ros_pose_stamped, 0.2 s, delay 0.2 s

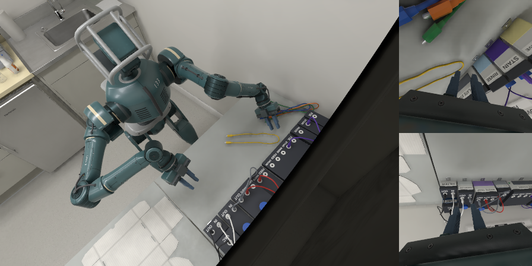R 505 -127 241, 55 15 -82, -27 96 0, 25. L 533 383 61, 67 -19 -71, 72 39 57, 25. Base. Camera 842 -210 1039, -50 27 -82, 69 70 -19
right_pose: {position: {x: 0.5053, y: -0.1268, z: 0.2410}, orientation: {x: -0.129, y: 0.946, z: 0.040, w: 0.293}}
right_gripper: {position: 0.0253}
left_pose: {position: {x: 0.5335, y: 0.3827, z: 0.0611}, orientation: {x: 0.535, y: 0.755, z: 0.126, w: 0.358}}
left_gripper: {position: 0.0250}
base: {forward: 0.0000, left: 0.0000, turn_left: 0.000}

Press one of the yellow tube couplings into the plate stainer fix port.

right_pose: {position: {x: 0.5052, y: -0.1268, z: 0.2412}, orientation: {x: -0.129, y: 0.946, z: 0.040, w: 0.294}}
left_pose: {position: {x: 0.5113, y: 0.3892, z: 0.1099}, orientation: {x: 0.536, y: 0.754, z: 0.125, w: 0.358}}
